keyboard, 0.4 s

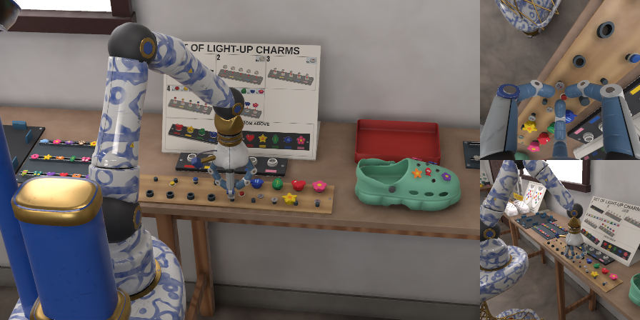R -72 1206 1572, -1 100 -1, 5 1 100, 18, tips 0 -17 133, 15 8 132, -15 9 133. Base. Camera 1236, -3 58 82, 100 4 0

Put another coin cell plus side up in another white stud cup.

> a1 f19 x1
